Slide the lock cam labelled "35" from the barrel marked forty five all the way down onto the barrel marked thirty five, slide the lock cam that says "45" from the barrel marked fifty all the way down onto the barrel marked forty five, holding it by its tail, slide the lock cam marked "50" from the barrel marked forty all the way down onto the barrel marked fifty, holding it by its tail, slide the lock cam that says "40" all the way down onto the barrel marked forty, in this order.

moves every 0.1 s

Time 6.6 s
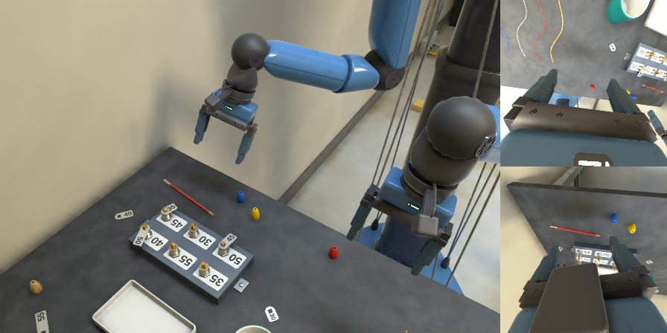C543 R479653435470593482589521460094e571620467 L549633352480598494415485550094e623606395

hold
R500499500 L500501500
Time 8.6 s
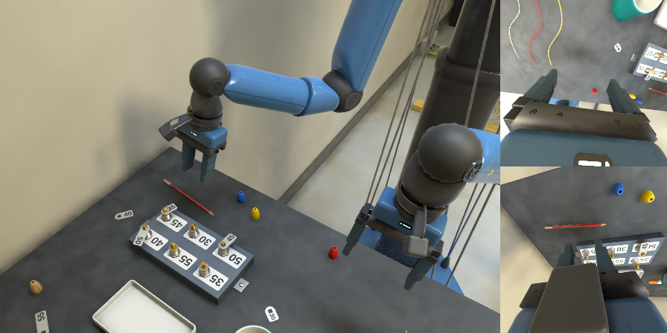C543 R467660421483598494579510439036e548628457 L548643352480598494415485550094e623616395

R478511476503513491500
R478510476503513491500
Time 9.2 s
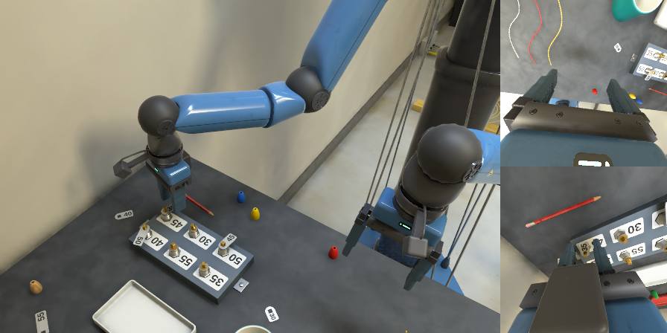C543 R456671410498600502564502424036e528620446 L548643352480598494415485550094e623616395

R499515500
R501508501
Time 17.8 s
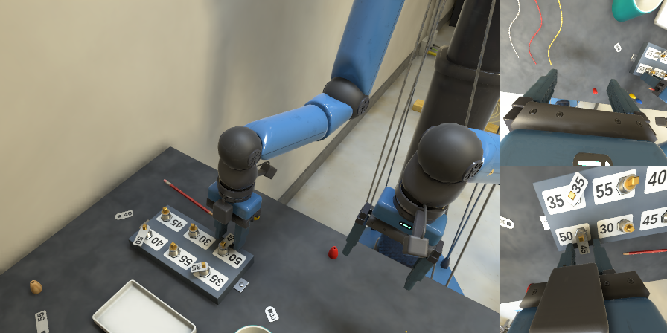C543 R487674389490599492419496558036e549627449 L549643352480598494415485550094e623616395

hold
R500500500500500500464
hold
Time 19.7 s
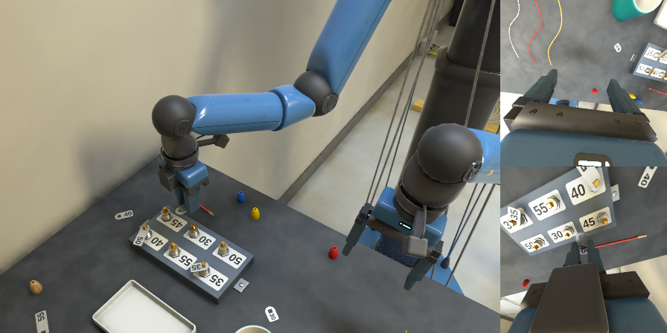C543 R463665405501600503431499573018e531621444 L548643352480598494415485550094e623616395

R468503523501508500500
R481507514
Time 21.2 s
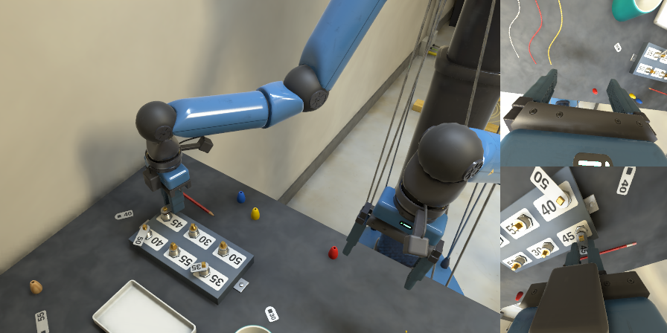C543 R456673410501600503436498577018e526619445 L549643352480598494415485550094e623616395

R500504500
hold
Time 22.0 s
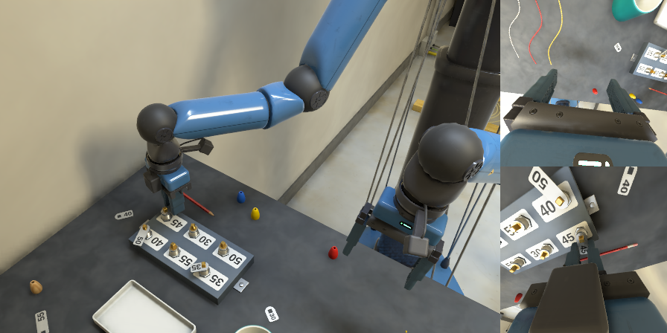C543 R456674410501600503436498577020e526619445 L549643352480598494415485550094e623616395

hold
R500499500
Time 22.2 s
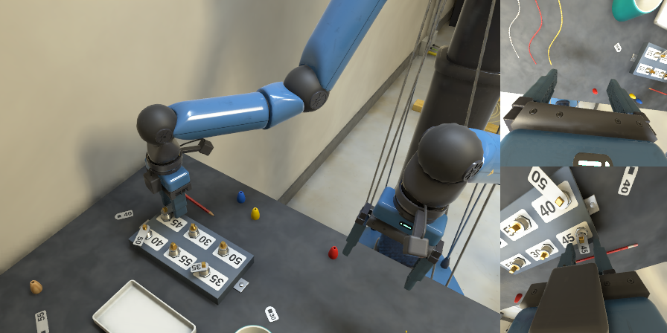C543 R456674410501600503436498577036e526619445 L549643352480598494415485550094e623616395

R500497500
R500490500
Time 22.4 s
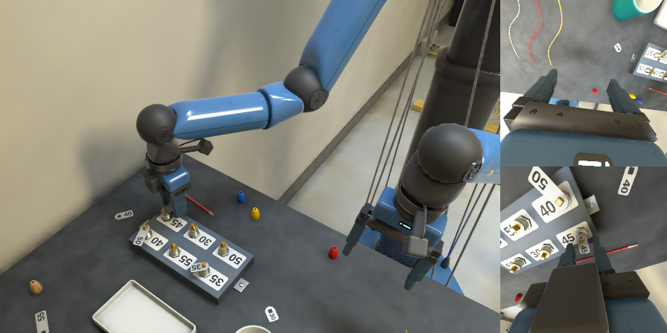C543 R456674410501600503436498577036e526619445 L548643352480598494415485550094e623616395

R500483499500499500500
R497481494501495499500
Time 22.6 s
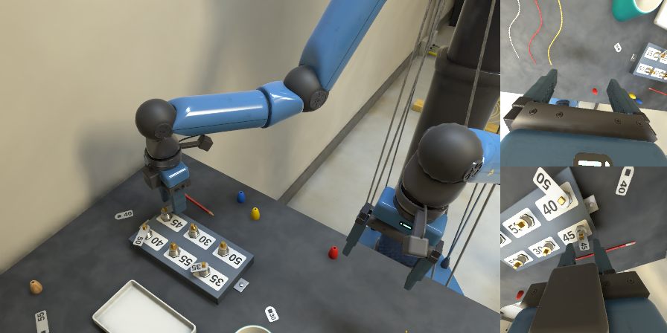C543 R456670410501600503436498576036e526619445 L549643352480598494415485550094e623616395

R492483488501491499500
R489490483501488498500
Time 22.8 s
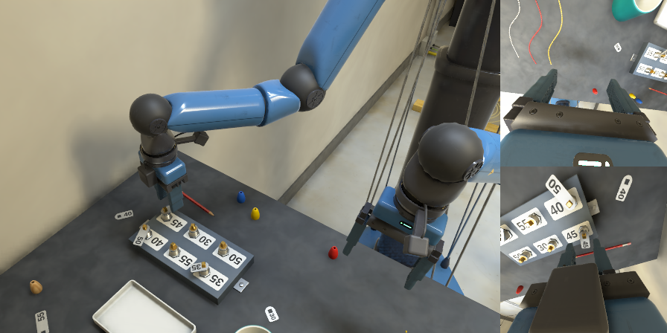C543 R454666408501600504431498572036e523617443 L549643352480598494415485550094e623616395

R487497479502485498500
R486499478502483498500
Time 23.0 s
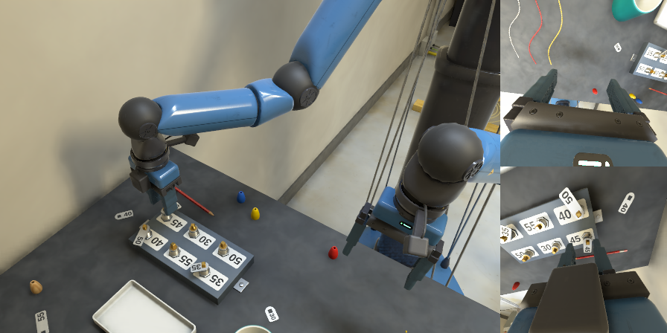C543 R451665403503600506423498563036e519613439 L549643352480598494415485550094e623616395

R486499478502483499500
R486499478502484499500
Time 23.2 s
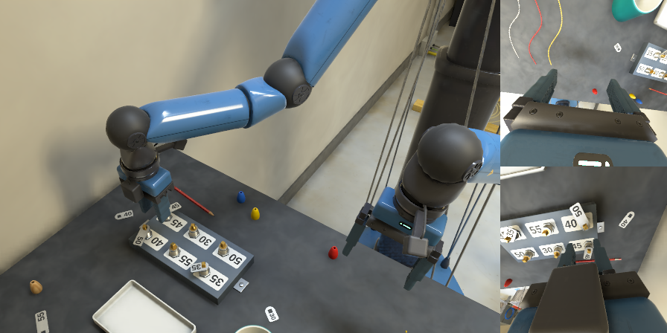C543 R448665398503600508415498552036e515609435 L548643352480598494415485550094e623616395

R486499479502484499500
R486500479501484499500
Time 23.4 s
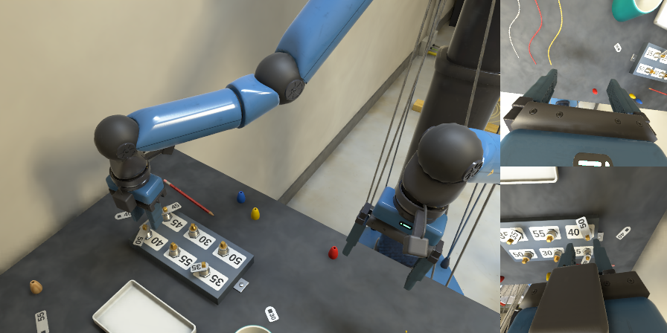C543 R445665393503599510409499541036e510603430 L549643352480598494415485550094e623616395

R488502481501485499500
R492509488501490499500
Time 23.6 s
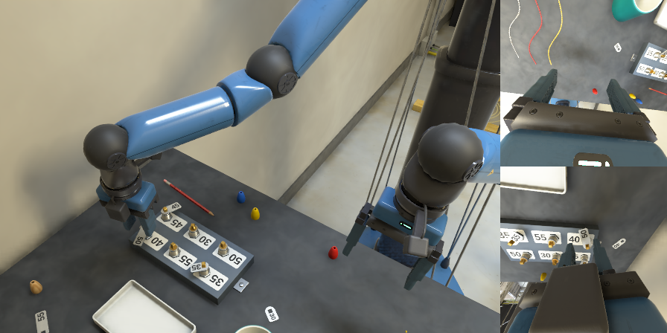C543 R442666389503599511405499530036e506597426 L549643352480598494415485550094e623616395

R496517496500495499500
R499518500
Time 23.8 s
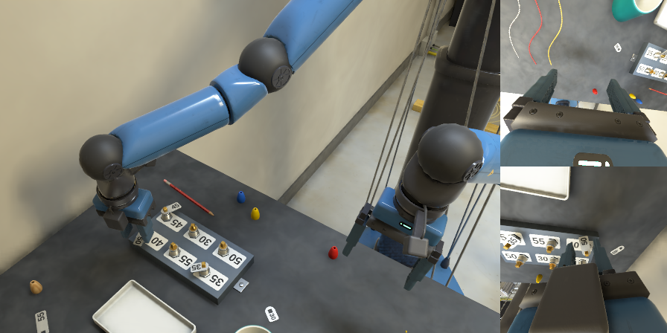C543 R441670387504599512403500526036e504593424 L549643352480598494415485550094e623616395

R500514502
R500508501500500501500
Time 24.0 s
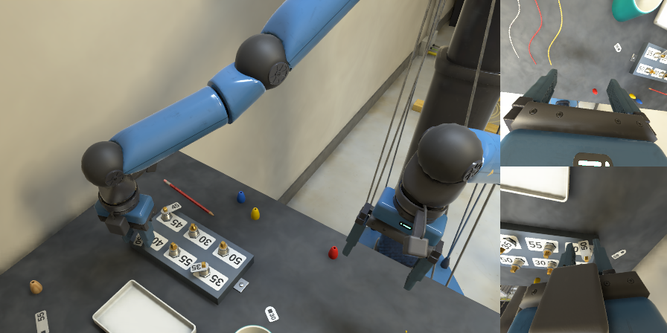C543 R441673388504599512403500526036e503591423 L549643352480598494415485550094e623616395

hold
hold
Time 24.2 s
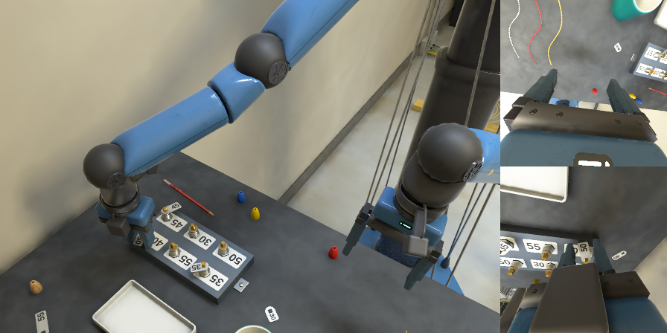C543 R441674388503599512403500526036e503591423 L549643352480598494415485550094e623616395

hold
R501500501500500500464
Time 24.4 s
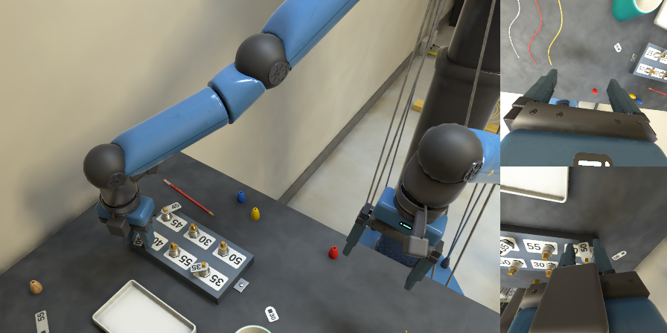C543 R441674388503599512403500526036e503591423 L549643352480598494415485550094e623616395

hold
hold
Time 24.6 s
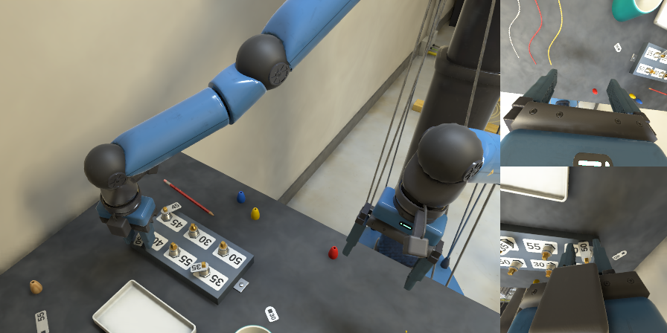C543 R441674388503599512403500526028e503592424 L549643352480598494415485550094e623616395

hold
hold
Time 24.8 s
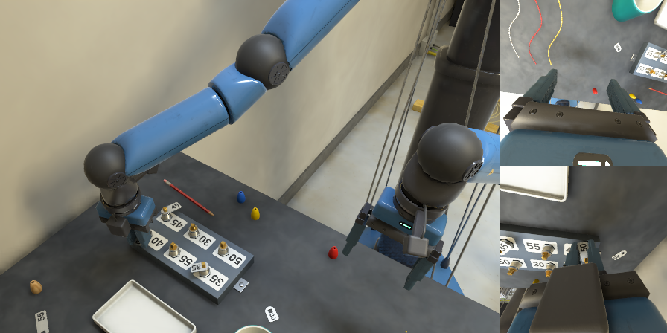C543 R441674388503599512403500526018e503592424 L548643352480598494415485550094e623616395

hold
R500499499499500500500
R499496499495500502500
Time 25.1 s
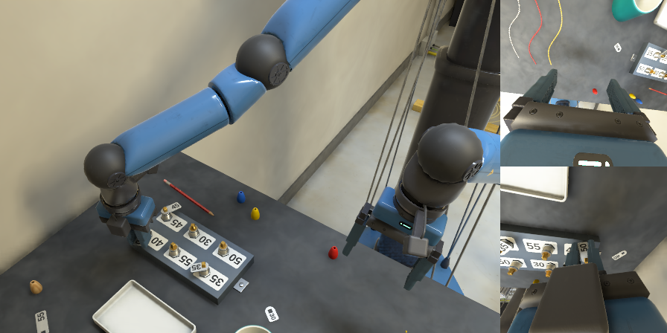C543 R441674388503599511403500526018e503592424 L548643352480598494415485550094e623616395

R499493499491500504500
R500488499492500504500
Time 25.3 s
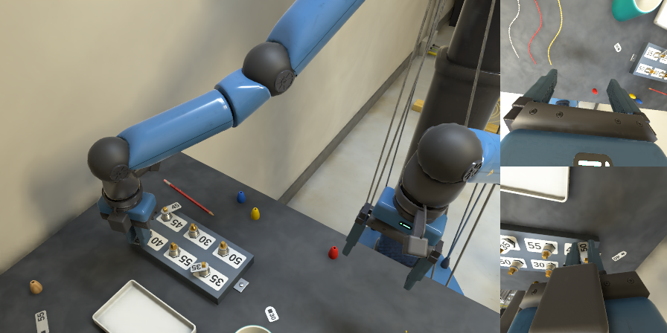C543 R441673388500600505403499526018e507599428 L548643352480598494415485550094e623616395

R502484499496500502500
R511483497498503500500
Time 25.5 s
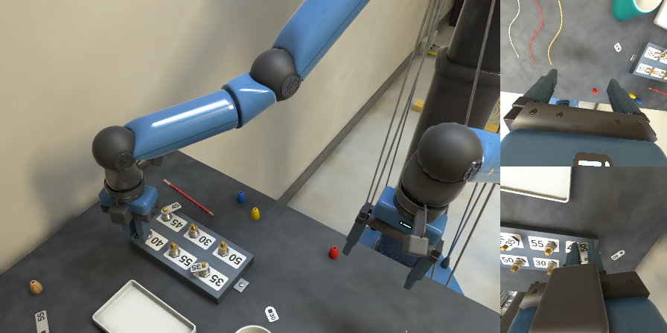C543 R441670388498600501403498526018e510603430 L549643352480598494415485550094e623616395

R522485494499506500500
R536491492500509500500
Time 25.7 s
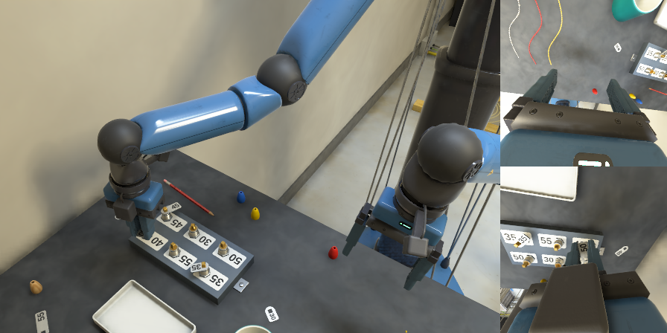C543 R446666386498600500405498530018e514606431 L548643352480598494415485550094e623616395

R548497489500512500500
R552500488499513500500
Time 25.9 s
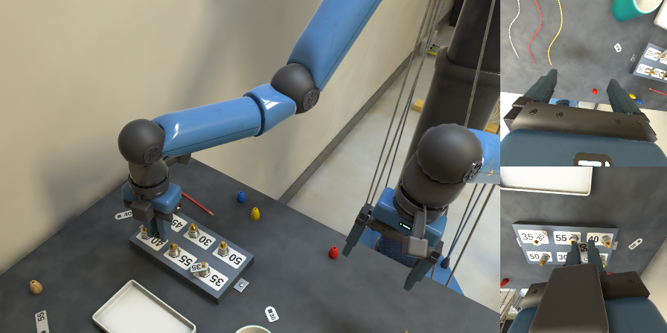C543 R456665384497600500408498539018e521612432 L548643352480598494415485550094e623616395

R552500488499513500500 L501499500
R549502489500513500500
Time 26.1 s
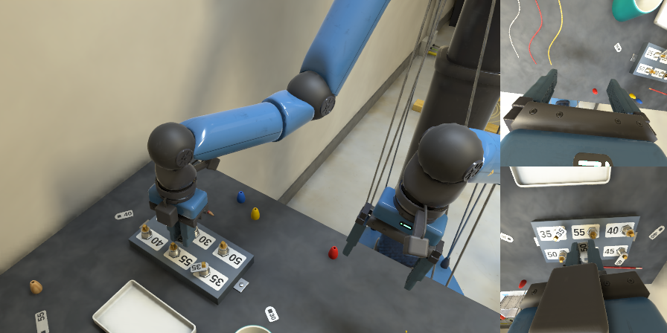C543 R468664381497600499412498548018e529617434 L549643352480598494415485550094e623616395

R542505490500511499500
R526509494499507499500
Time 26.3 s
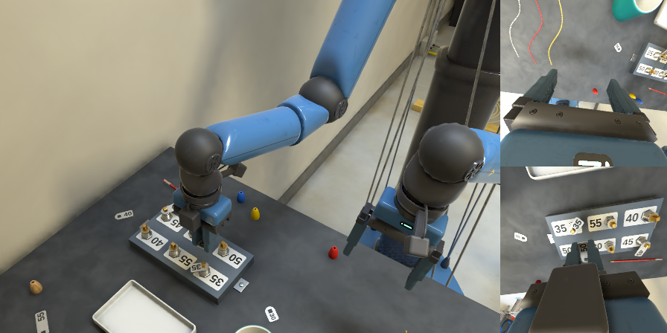C543 R477665379497600499417498555018e535620435 L549643352480598494415485550094e623616395

R510512498
R502509500
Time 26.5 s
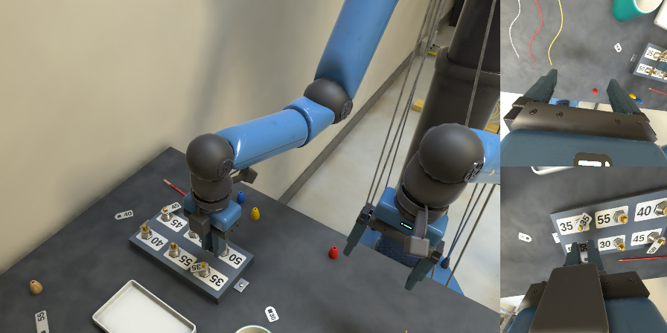C543 R480667378497600499418498557018e537621436 L549643352480598494415485550094e623616395

R500503500
hold
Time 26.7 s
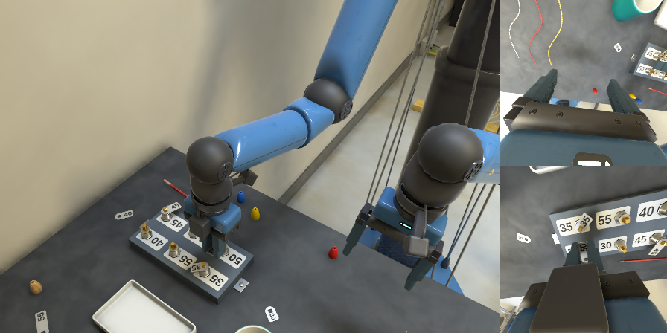C543 R480669378497600499418499557018e537621436 L549643352480598494415485550094e623616395

hold
R501501500
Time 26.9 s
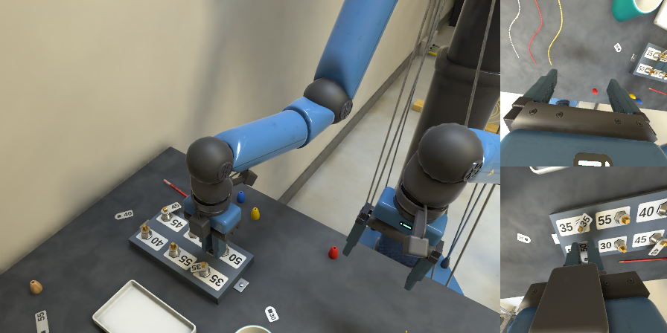C543 R480669378497600499418499557018e537621436 L549643352480598494415485550094e623616395

R501503500
R500504501
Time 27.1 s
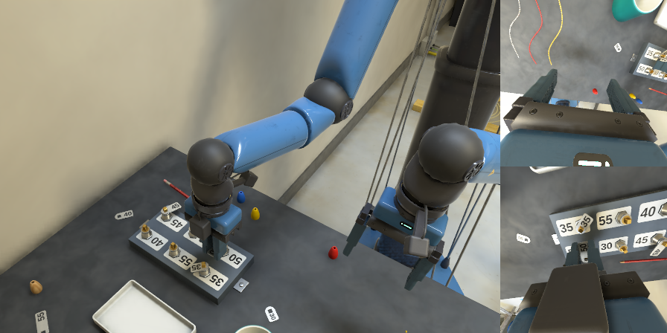C543 R480670378497600499418499557018e537621436 L549643352480598494415485550094e623616395

R500503501
R500504500
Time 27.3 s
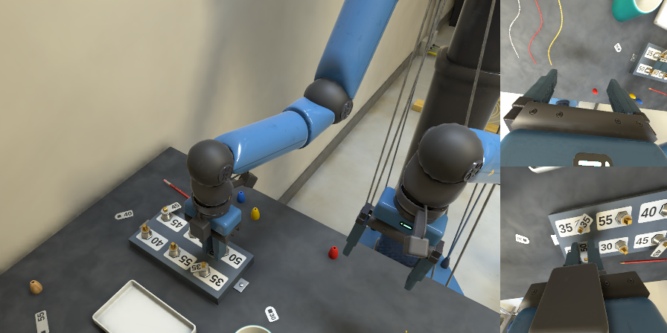C543 R480671378497600499418499557018e537621436 L549643352480598494415485550094e623616395

R500506500
R500506500
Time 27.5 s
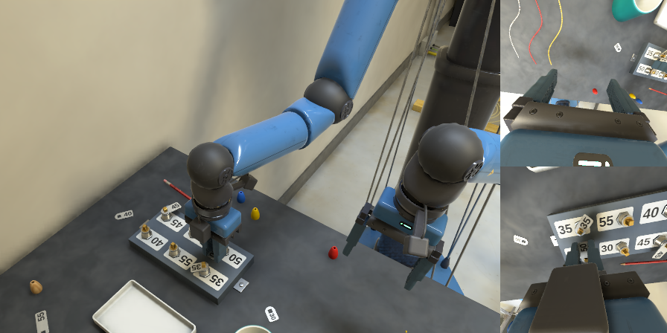C543 R480672378497600499418499557018e537621436 L549643352480598494415485550094e623616395

R500506500
hold
